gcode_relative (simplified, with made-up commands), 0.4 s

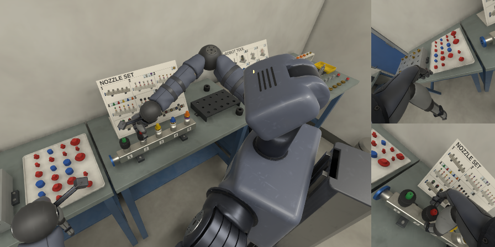R 539 -18 127, 0 0 -100, 94 -35 0, 49, tips 15 15 124, 24 78 125, 6 79 126, -10 41 62, -22 40 56. L 471 389 168, 0 0 -100, -100 0 0, 96, tips 15 12 123, 21 -106 124, 4 -106 125, -13 -107 122, -28 -104 102. Base. Camera 56 359 761, 39 -60 -70, -83 -56 1

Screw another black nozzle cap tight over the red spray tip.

T1 G91 G1 X-0.5 Y0.0 Z-0.2 A0.0 B0.1 C43.0 S49.0
T1 M100 (ring) 0.0 -0.3 2.5
T1 M100 (little) -0.7 0.2 2.8
